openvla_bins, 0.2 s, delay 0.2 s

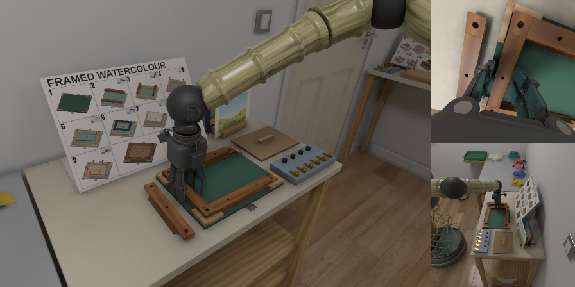R -74 113 730, -6 84 53, 78 -30 55, 42. Camera 1316, 5 -85 -52

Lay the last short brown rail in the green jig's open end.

125 114 113 128 130 129 95
